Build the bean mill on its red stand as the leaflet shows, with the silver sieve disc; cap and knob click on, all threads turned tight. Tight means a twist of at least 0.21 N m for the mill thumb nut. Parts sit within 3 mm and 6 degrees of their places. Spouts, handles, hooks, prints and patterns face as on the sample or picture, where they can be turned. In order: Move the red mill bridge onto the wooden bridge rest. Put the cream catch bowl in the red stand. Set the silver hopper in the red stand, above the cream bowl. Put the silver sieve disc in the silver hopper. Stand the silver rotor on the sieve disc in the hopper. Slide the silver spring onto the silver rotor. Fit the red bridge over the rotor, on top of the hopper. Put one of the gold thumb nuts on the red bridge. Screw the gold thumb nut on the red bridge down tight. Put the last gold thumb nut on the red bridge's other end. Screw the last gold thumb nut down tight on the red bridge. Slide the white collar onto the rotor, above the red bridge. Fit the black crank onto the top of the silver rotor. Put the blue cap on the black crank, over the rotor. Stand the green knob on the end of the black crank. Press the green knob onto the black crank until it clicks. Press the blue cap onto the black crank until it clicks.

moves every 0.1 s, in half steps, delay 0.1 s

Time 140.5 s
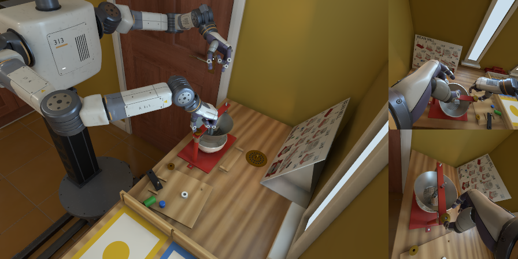C543 R517659424500600500591501542026t517518625i515573625m506544575r490540566l479539560e420615384 L528619464481564426403500525019t515477625i515429625m507457574r490460566l479461560e482625575

hold
hold
hold
R500500500
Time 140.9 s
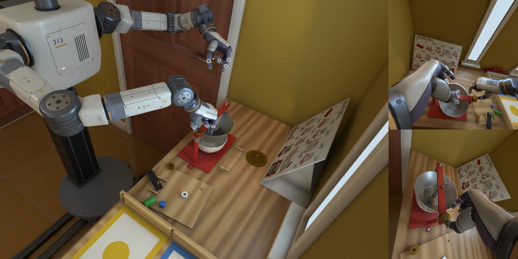C543 R517658424500600500591500542023t516520624i515573625m506544575r490540566l479539560e420615384 L528619464481564426403501525019t515477625i515429625m507457574r490460566l479461560e482625575

R500500500
hold
hold
R488506498
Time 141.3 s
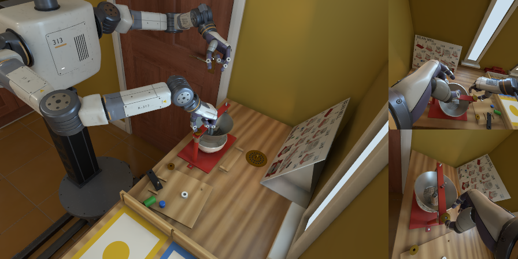C543 R517658424500600500591500542023t516520624i515573625m506544575r490540566l479539560e420615384 L528619464481564426403501525019t515477625i515429625m507457574r490460566l479461560e482625575

R475512499
R478522497
R490528499
R500522500
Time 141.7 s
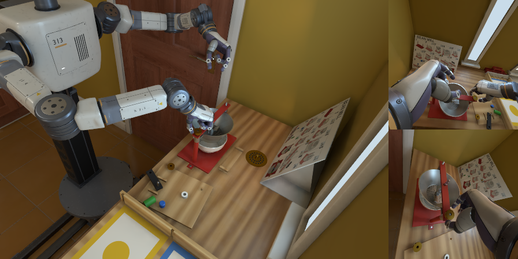C543 R514662424500600500591500542023t516520624i515573625m506544575r490540566l479539560e417617381 L528619464481564426403501525019t515477625i515429625m507457574r490460566l479461560e482625575

hold
hold
hold
hold
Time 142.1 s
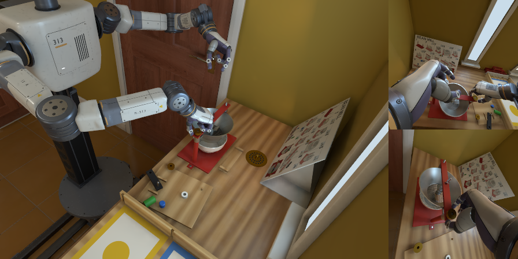C543 R514663424500600500591500542023t516520624i515573625m506544575r490540566l479539560e417618381 L528619464481564426403501525019t515477625i515429625m507457574r490460566l479461560e482625575

hold
R500500500500498500500t500503500i500495500
R500500500500502500500
R500500500500530500500t500504500i500495500
R500500500500560500500t500504500i500495500
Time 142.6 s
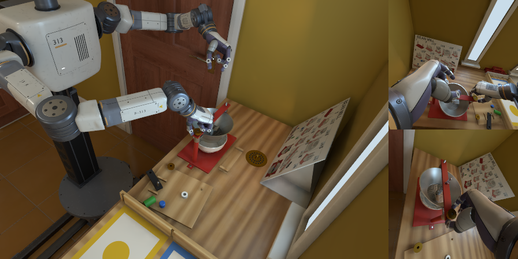C543 R514663424500600500591500542020t516522624i515570625m506544575r490540566l479539560e417618381 L528619464481564426403501525019t515477625i515429625m507457574r490460566l479461560e482625575

R498500499500578500500t500504500i500495500
R500502500500582500500t500504500i499500500e514480515
R502502501500582500500t500505499i501493498m500500499r500500499
R502500501500584500500t501516495i503482494m500500497r500500497l500500498
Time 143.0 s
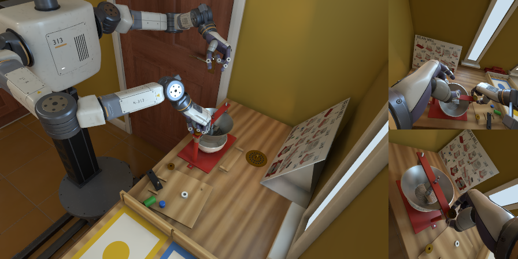C543 R514663424500600500600500496015t516526624i515567626m506544575r490540566l479539560e418615381 L528619464481564426403501525019t515477625i515429625m507457574r490460566l479461560e482624575

R500498500500584500500t503526490i505473489l501500497e533492548
R499498502500580500500t505529489i504472488m500500497r500500497
R499498502498552499500i502472488m500500497r500500497l501501497
R501496503500522500500t510528489m500500497r500500497
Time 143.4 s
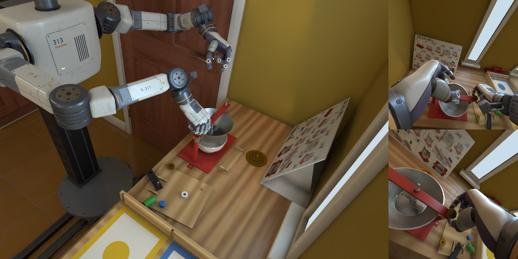C543 R514664424500600500579500439010t509529623i522563625m507544571r490540563l479539557e425613392 L528619464481564426403501525019t515477625i515429625m507457574r490460566l479461560e482625575

Rt514528489m500500497r500500497l500500498
Rt517528490i503473489m500500497r500500497l500500498
hold
R496498499500494500500t509515497i501486496r500500499
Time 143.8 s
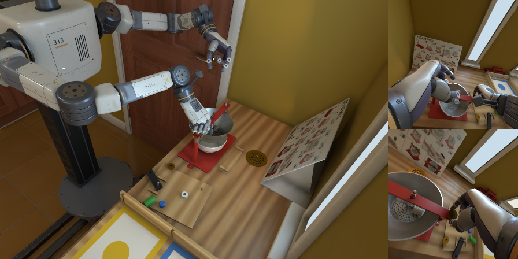C543 R515664424500600500577500436011t506528623i516563625m507544567r490540560l479540554e426613392 L528619464481564426403501525019t515477625i515429625m507457574r490460566l479461560e482625575

R494498498500484500500t499500500i501500500m500500502r500500502l500500501
R494498498500476500500t499498500i501502500m500500502
R497498497499472502500t499496500i501503500r500500501
R497500497507476498500t502493500i501505500m500500502r500500502l500500502e482498471
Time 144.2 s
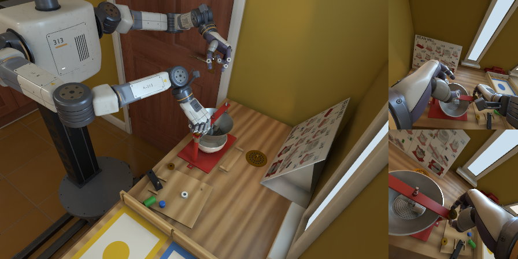C543 R514663424501600500582499443014t507526624i516566625m507544568r490540560l478540554e424613390 L528619464481564426403501525019t515477625i515429625m507457574r490460566l479461560e482625575

R497502495520486489500t505495501i499507500m500500504l501499502
R497502495530496484500t507498501i499505500m500500504r500501503l501499504
R495502494534500483500i498501500m500500503r500500503l501499502
R497500495534500483500t503501500i499499500m500500502l500500502
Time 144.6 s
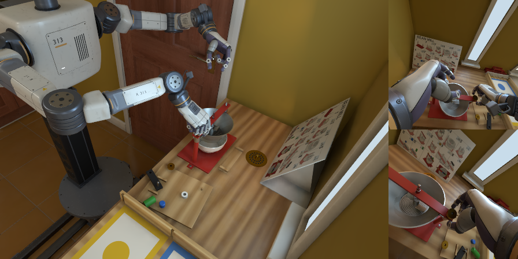C543 R514664424508599513588500453023t512521624i516573625m507544572r490540563l479539558e418617381 L528619464481564426403501525019t515477625i515429625m507457574r490460566l479461560e482624575

R498502493535500482500t502500500r500500502
R497504495533500481500
R495504494533500483500l500500501
R495504494533500483500
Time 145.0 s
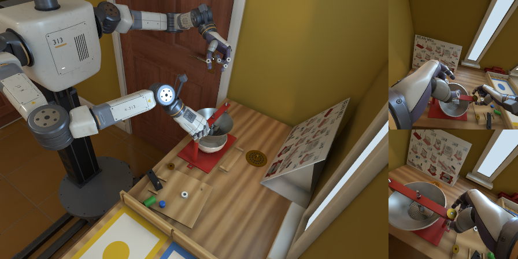C543 R514664423518593533588500453022t514521624i515572625m507544574r490540566l479539559e411623376 L528619464481564426403501525019t515477625i515429625m507457574r490460566l479461560e482624575

R498504493533500483500e461536477
R498504493535500482500t501505499i501496499
R497504495535500482500t501517496i502484496m500500498r500500498l500501498
R497504497528500486500t501508499i501492499m499500500r499500500l500500499
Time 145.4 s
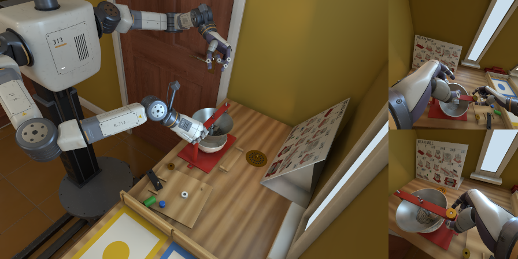C543 R514664423529580553588500453020t515522624i515571625m507544574r490540566l479539560e404631371 L528619464481564426403501525019t515477625i515429625m507457574r490460566l479461560e482624575

Rt502518495i502483495m500500498r500500498l500500498
Rt502516496i502485496m500500497r500500497l501501497
Rt501514497i501487497
Rt503524492i503477492m500500497r500500497l501501498
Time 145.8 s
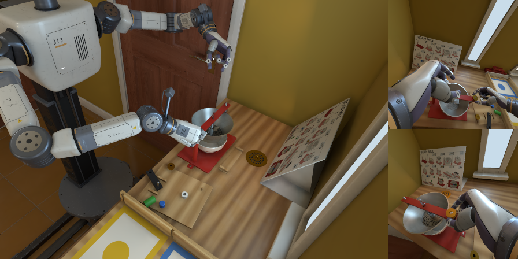C543 R513664423534571562588500453012t515527623i516566624m506544571r490540563l479539557e400636370 L528619464481564426403501525019t515477625i515429625m507457574r490460566l479461560e482624575

Rt505537483i506465483m500500497r500500497l500500498
R500502500500508500500t505538482i506464481m500500497l500500498
R497502501500524500500t506539482i507462481m500500497r500500497l500500498
R495502503500536500500m500500497l500501498
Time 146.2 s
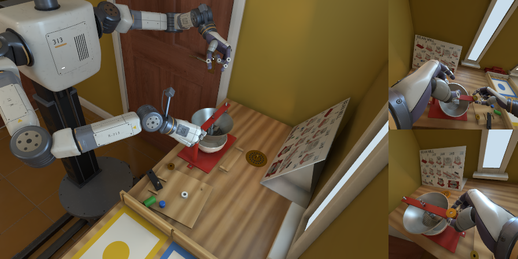C543 R513664423534571562587500452011t514529623i516565625m507544567r490540560l479540554e400636370 L528619464481564426403501525019t515477625i515429625m507457574r490460566l479461560e482624575

R497500503500540500500i506462480m500500497r500501498l500501498e505528518
R497502501500542500500
R497502501498542499500t510536483m500501498r500501499l500501499
R498504499498542499500
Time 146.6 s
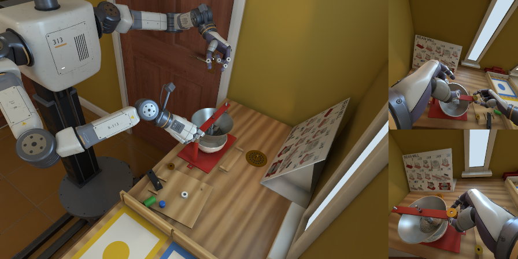C543 R513664424548571552573500431010t510531623i516567625m507544564r490541557l478541552e400641374 L528619464481564426403501525019t515477625i515429625m507457574r490460566l479461560e482624575

R498504499498544499500t512536483r499501499
R498504499500544500500e526516537
R501504504500542500500
R506504508498542499500t511537482r500501499
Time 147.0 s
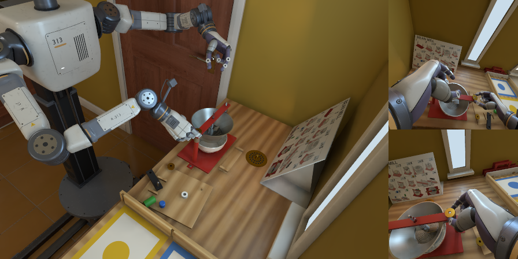C543 R512664423561571536551500414009t512530623i516564625m507545563r490542557l478542551e404646380 L527618464482564426403501525019t515477625i515429625m507457574r490460566l479461560e482624575

R505504510498542499500
R506504508500534500500
Rt515536483
hold
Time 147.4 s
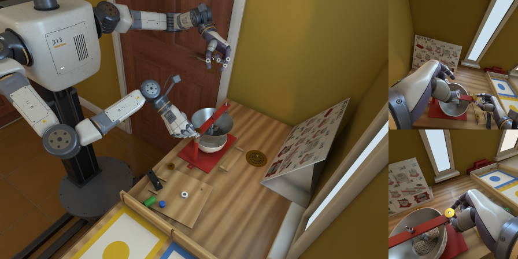C543 R512663423568570519527500404008t508532622i516565625m507545563r490543556l478542551e409648388 L528618464482564426403501525019t515477625i515429625m507457574r490460566l479461560e482624575

R508504502498502499500
Rt518535484
hold
Rt514527489i504470486
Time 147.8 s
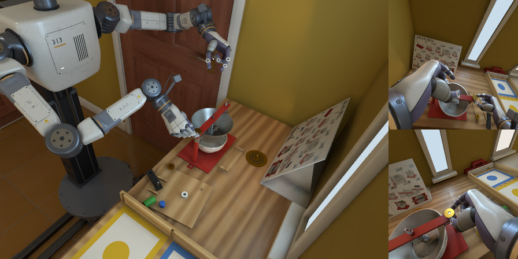C543 R512663423569571517524500403008t508532622i516565625m507545563r490543556l478542551e410649389 L527618464482564426403501525019t515477625i515429625m507457574r490460566l479461560e482624575

Rt503508498i501493498
Rt498495501i500507502
R519500508t498493500i499508501
Rt500492500i500508501
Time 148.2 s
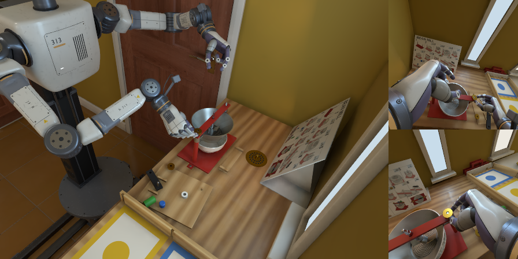C543 R511663423569571516523500403004t508534621i516562624m507545562r490543556l478542551e410649389 L527618464482564426403501525019t515477625i515429625m507457574r490460566l479461560e482624575

Rt506486502i500510501m500499505r500500503l501498503
Rt510487503i500509501m500499506r500499504l500499503
Rt507492502i499503500m500500506r500498507l500499504
Rt503499501m500500506r500499504l500499502
